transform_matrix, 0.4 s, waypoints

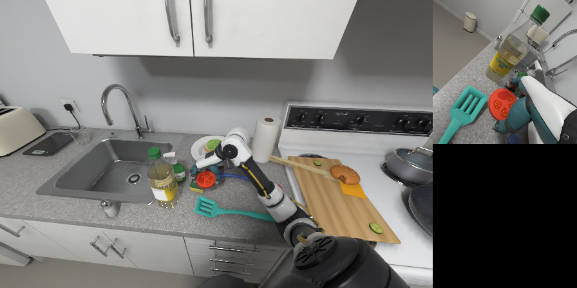R 431 -240 95, -4 5 -100, 67 74 1, 69, tips 15 3 124, 24 88 125, 6 86 126, -10 41 65, -21 39 59. Base. Head -33 37. Camera 71 -52 589, 66 -43 -61, -54 -84 1
matrix: -0.744 0.667 -0.044 0.431 0.665 0.745 0.055 -0.240 0.069 0.012 -0.998 0.095; gripper: 0.069; thumb: 0.015 0.003 0.124; index: 0.024 0.088 0.125; middle: 0.006 0.086 0.126; ring: -0.010 0.041 0.065; little: -0.021 0.039 0.059
base: 0.000 0.000 0.000
head: -0.576 0.646

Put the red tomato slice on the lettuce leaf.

matrix: -0.633 0.773 -0.045 0.459 0.768 0.635 0.083 -0.260 0.092 0.018 -0.996 0.096; gripper: 0.065; thumb: 0.015 0.007 0.124; index: 0.024 0.086 0.125; middle: 0.006 0.085 0.125
